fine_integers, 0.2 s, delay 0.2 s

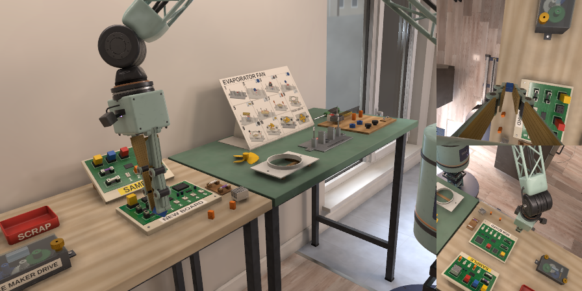R 793 -413 95, 1 17 -99, -1 -99 -17, 20. Base. Camera 1129 230 446, -60 -74 -31, -75 65 -8
79337,-41321,9545,-29714,147,-159,2029,0,0,0

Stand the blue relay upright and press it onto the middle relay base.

78771,-43081,10117,-29117,3583,-3237,0,9,-2,0
